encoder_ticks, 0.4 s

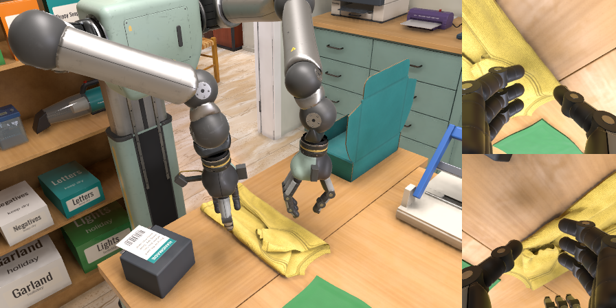R joints 112 26 -126 98 -56 18 17, 556 -136 107, 0 10 -99, -81 59 6, 42, tips 0 -28 144, 23 30 146, 0 31 147, -23 30 147. L joints 103 3 -125 63 -58 29 22, 644 30 87, -1 -11 -99, 68 73 -9, 33, tips 0 26 145, 23 -25 147, 0 -25 147, -23 -25 147. Torso joints 791. Base. Camera 1128 -559 706, -67 52 -52, 65 76 -7
3327,2348,617,3160,1407,2253,2244,42,0,-28,144,23,30,146,0,31,147,-23,30,147,3219,2088,625,2767,1390,2383,2298,33,0,26,145,23,-25,147,0,-25,147,-23,-25,147,791,0,0,2048

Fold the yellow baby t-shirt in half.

3304,2313,608,3067,1411,2283,2085,40,0,-28,145,23,29,147,0,29,147,-23,28,147,3226,2067,583,2749,1427,2413,2169,33,0,25,145,23,-25,147,0,-24,146,-23,-25,147,793,0,0,2048
